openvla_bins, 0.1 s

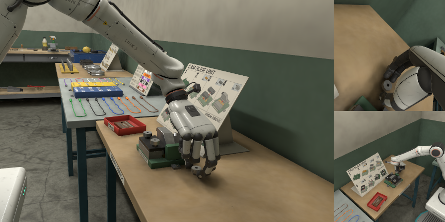R 85 160 823, -5 96 26, 60 24 -77, 38, tips 21 37 176, 33 96 178, 9 96 178, -14 57 94, -30 55 84. Base. Camera 389, 4 -96 -26

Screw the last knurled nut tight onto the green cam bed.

128 128 128 128 128 128 62 128 131 128 128 126 128 128 126 128 128 128 128 128 128 128 128 128 128
